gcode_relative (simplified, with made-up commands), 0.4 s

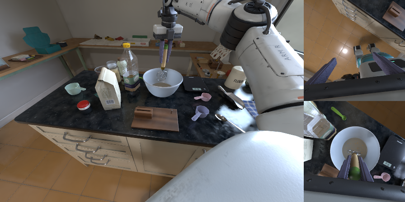R 609 -419 1133, 13 -5 -99, -30 -95 0, 25. L 250 174 1312, 0 0 -100, 0 -100 0, 128. Base. Head -32 42. Camera 141 -44 1349, 63 -39 -67, -53 -85 0

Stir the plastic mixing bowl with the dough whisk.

T1 G91 G1 X0.8 Y7.7 Z-58.8 A0.0 B0.0 C0.0 S0.0
